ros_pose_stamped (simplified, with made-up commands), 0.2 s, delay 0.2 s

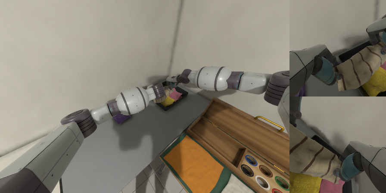R 861 -388 945, 20 -15 -97, 91 40 13, 0, tips 21 46 153, 27 65 155, 6 60 154. L 768 -206 947, 22 -22 -95, -93 -33 -14, 0, tips 22 -46 152, 30 -64 154, 7 -59 154. Base. Head -10 42. Camera 158 -15 1514, 73 -13 -67, -17 -98 0
right_pose: {position: {x: 0.8611, y: -0.3883, z: 0.9452}, orientation: {x: 0.548, y: 0.827, z: -0.005, w: 0.127}}
right_gripper: {position: 0.0000}
right_thumb: {thumb_x: 0.0210, thumb_y: 0.0457, thumb_z: 0.1526}
right_index: {index_x: 0.0268, index_y: 0.0653, index_z: 0.1553}
right_middle: {middle_x: 0.0065, middle_y: 0.0596, middle_z: 0.1537}
left_pose: {position: {x: 0.7681, y: -0.2057, z: 0.9470}, orientation: {x: 0.802, y: -0.576, z: 0.154, w: 0.024}}
left_gripper: {position: 0.0000}
left_thumb: {thumb_x: 0.0220, thumb_y: -0.0456, thumb_z: 0.1520}
left_index: {index_x: 0.0299, index_y: -0.0645, index_z: 0.1539}
left_middle: {middle_x: 0.0066, middle_y: -0.0588, middle_z: 0.1538}
base: {forward: 0.0000, left: 0.0000, turn_left: 0.000}
head: {pan: -0.175, tilt: 0.734}

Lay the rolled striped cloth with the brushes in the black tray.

right_pose: {position: {x: 0.8954, y: -0.3990, z: 0.9447}, orientation: {x: 0.555, y: 0.820, z: -0.002, w: 0.141}}
right_thumb: {thumb_x: 0.0244, thumb_y: 0.0736, thumb_z: 0.1414}
right_index: {index_x: 0.0289, index_y: 0.0441, index_z: 0.1463}
right_middle: {middle_x: 0.0069, middle_y: 0.0512, middle_z: 0.1490}
left_pose: {position: {x: 0.8021, y: -0.2161, z: 0.9470}, orientation: {x: 0.801, y: -0.576, z: 0.165, w: 0.019}}
left_thumb: {thumb_x: 0.0246, thumb_y: -0.0698, thumb_z: 0.1420}
left_index: {index_x: 0.0288, index_y: -0.0480, index_z: 0.1467}
left_middle: {middle_x: 0.0064, middle_y: -0.0510, middle_z: 0.1496}
base: {forward: -0.0002, left: -0.0001, turn_left: 0.000}
head: {pan: -0.176, tilt: 0.735}
